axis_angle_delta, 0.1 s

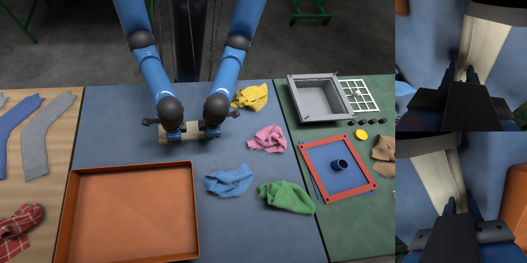R 485 -44 33, 0 0 -100, 99 14 0, 30. L 467 90 32, -1 -1 -100, -99 -14 1, 30. Base. Camera 738 10 704, -39 5 -92, 0 100 6

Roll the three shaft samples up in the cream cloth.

right position: 0.0 0.0 0.1; rotation: -0.21 -0.91 0.35 0.1
left position: 0.0 0.0 0.1; rotation: 0.58 -0.81 0.05 0.2
base: 0.0 0.0 0.0
